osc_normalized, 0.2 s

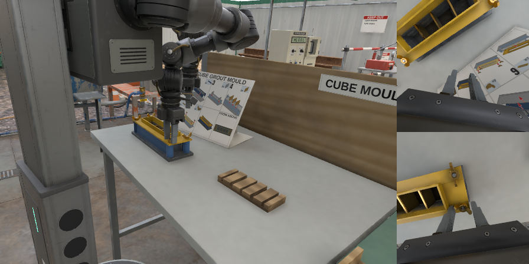R 271 -38 907, 0 0 -100, -16 -99 0, 38. L 469 80 973, -1 0 -100, 80 61 0, 28. Base. Camera -307 -736 1277, 67 65 -36, 71 -71 4

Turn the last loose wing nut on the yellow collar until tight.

[0.000, 0.000, 0.000, 0.000, 0.000, 0.000, 1.00, 0.000, 0.000, 0.000, 0.000, 0.000, 0.000, 0.50, 0.000, 0.000, 0.000]
